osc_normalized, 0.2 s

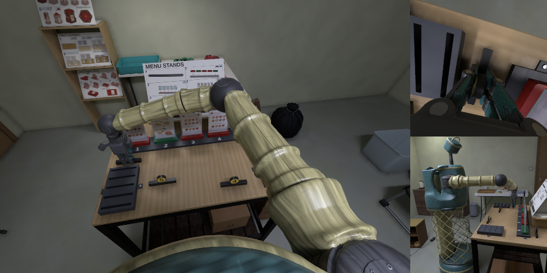R 758 164 -5, 0 0 -100, 98 -19 0, 15. Base. Head -19 44. Camera 128 -27 671, 68 -23 -69, -32 -95 0

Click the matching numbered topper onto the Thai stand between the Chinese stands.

[0.002, -0.001, 0.036, 0.000, 0.000, 0.000, 0.99, 0.000, 0.000, 0.000, 0.000, 0.000]
